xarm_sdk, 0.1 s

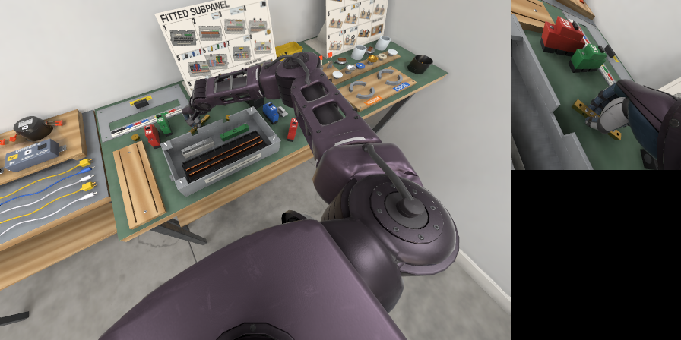R 619 -64 863, 0 0 -100, 90 44 0, 8, tips 13 28 104, 20 48 106, 5 49 105, -8 34 54, -18 33 49. Base. Camera 107 -34 1363, 41 -23 -88, -50 -87 0
arm.set_servo_cartesian([618.7, -64.4, 862.6, 179.8, 0.0, 116.1])
arm.set_gripper_position(88)
arm.move_thumb(12.7, 27.5, 104.5)
arm.move_index(19.9, 48.2, 105.7)
arm.move_middle(5.5, 48.8, 105.0)
arm.move_ring(-8.3, 33.8, 53.8)
arm.move_little(-17.6, 32.8, 48.7)
base.move(0.0, 0.0, 0.0)

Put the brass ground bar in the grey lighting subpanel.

arm.set_servo_cartesian([618.8, -64.5, 862.5, 179.8, 0.0, 116.1])
arm.set_gripper_position(0)
arm.move_thumb(13.6, 38.8, 100.7)
arm.move_index(18.8, 42.2, 103.8)
arm.move_middle(5.4, 43.8, 103.1)
arm.move_ring(-8.4, 33.8, 52.4)
arm.move_little(-16.9, 32.8, 47.6)
base.move(0.0, 0.1, 0.0)
